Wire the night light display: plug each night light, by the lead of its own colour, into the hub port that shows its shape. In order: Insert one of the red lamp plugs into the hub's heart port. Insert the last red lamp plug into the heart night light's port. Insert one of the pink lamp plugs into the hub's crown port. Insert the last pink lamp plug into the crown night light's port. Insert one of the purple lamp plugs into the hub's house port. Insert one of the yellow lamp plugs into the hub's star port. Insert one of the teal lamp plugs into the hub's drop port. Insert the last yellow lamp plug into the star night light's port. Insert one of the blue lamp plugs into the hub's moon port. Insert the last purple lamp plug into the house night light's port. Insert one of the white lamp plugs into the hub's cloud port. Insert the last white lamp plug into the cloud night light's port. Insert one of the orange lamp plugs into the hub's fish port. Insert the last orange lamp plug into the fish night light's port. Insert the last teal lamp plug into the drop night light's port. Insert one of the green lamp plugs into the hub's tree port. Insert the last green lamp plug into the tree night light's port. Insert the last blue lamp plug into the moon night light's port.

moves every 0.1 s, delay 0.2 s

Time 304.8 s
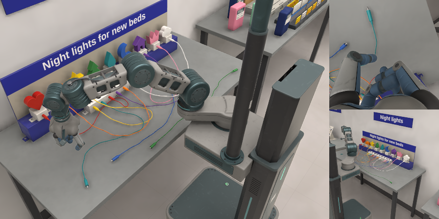C542 R404734463495599514422488562018t500461657i484500627m500498644r522500596e474658476

R503504486496536506500e506493488
R505504485495536505500e507494488
R506504485495536504500e508494487
R508504485495537504500e509494487
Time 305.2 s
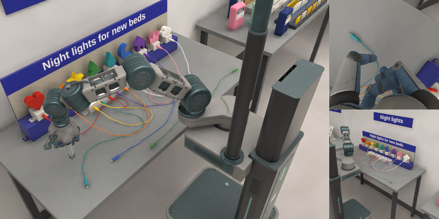C542 R404736458494599511465487593018t500461657i484500627m500498644r522500596e475656470

R510505485495536504500e510494488
R511505486494535503500e511495490
R512504486494534503500e512495490
R513503487494532502500e512495491
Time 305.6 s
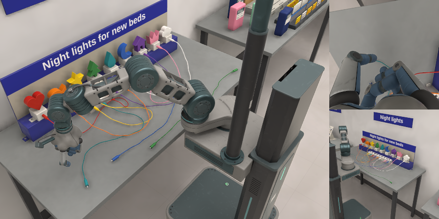C542 R408738451493599508518494598018t500461657i484500627m500498644r522500596e479653464

R513503487494530501500e512496491
R512503489495528501500
R512503490495526500500
R512502491495523500500e510497495
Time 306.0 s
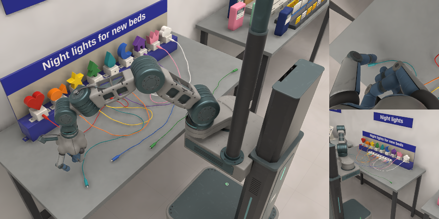C542 R413740445492600502562503579018t500461657i484500627m500498644r522500596e484651460

R511502492496520500500e510498494
R510502493497516500500e508498495
R507501495497513499500e507498498
R505500497498510499500
